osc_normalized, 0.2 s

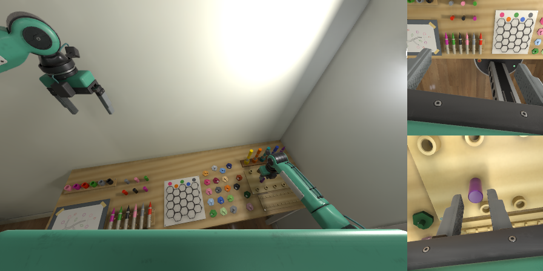R 508 -373 62, 0 0 -100, 17 -99 0, 32. L 502 366 599, 0 0 -100, 0 -100 0, 110. Base. Head 0 49. Camera 132 1 901, 65 0 -76, 0 -100 0

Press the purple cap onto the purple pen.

[-0.003, 0.003, -0.093, 0.000, 0.000, 0.000, 0.42, 0.000, 0.000, 0.000, 0.000, 0.000, 0.000, -1.00, 0.000, 0.000, 0.000, 0.000, 0.000]
